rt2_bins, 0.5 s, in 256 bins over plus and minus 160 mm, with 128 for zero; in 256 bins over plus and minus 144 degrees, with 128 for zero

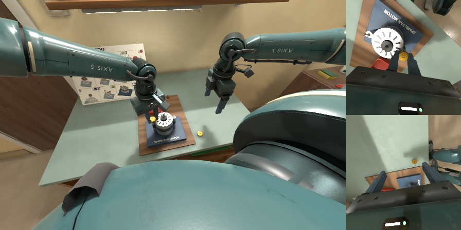R 324 -358 172, 0 -1 -100, -96 29 0, 97. L 399 -112 128, 0 0 -100, -6 100 0, 23. Base. Head -29 50. Camera 97 -38 507, 56 -32 -76, -49 -87 0

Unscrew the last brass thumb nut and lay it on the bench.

0 128 128 128 128 128 128 30 128 128 129 128 128 182 166 128 128 128 128 128
